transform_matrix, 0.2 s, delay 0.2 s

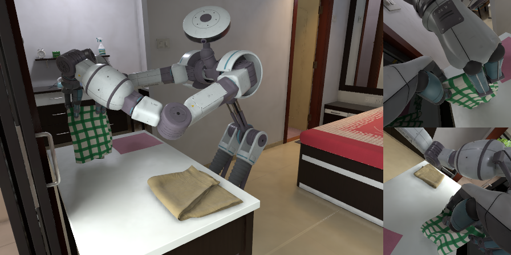R 707 -47 1119, 3 1 -100, 4 100 1, 1, tips 22 51 151, 30 72 153, 7 72 153. L 814 -49 1117, 5 1 -100, -9 100 0, 0, tips 21 -49 152, 28 -69 154, 7 -70 154. Base. Camera 998 1178 1394, -51 -80 -30, -84 55 -3
right matrix: -0.999 0.041 0.033 0.707 0.041 0.999 0.007 -0.047 -0.033 0.009 -0.999 1.119; gripper: 0.001; thumb: 0.022 0.051 0.151; index: 0.030 0.072 0.153; middle: 0.007 0.072 0.153
left matrix: -0.994 -0.092 0.053 0.814 -0.091 0.996 0.005 -0.049 -0.053 0.000 -0.999 1.117; gripper: 0.000; thumb: 0.021 -0.049 0.152; index: 0.028 -0.069 0.154; middle: 0.007 -0.070 0.154
base: 0.000 0.000 0.000

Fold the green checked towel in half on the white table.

right matrix: -0.998 0.054 0.035 0.700 0.054 0.998 0.007 -0.045 -0.034 0.009 -0.999 1.128; gripper: 0.000; thumb: 0.025 0.078 0.138; index: 0.029 0.053 0.146; middle: 0.006 0.064 0.150
left matrix: -0.996 -0.078 0.047 0.806 -0.078 0.997 0.003 -0.049 -0.047 0.000 -0.999 1.127; thumb: 0.026 -0.080 0.138; index: 0.029 -0.048 0.145; middle: 0.006 -0.061 0.149
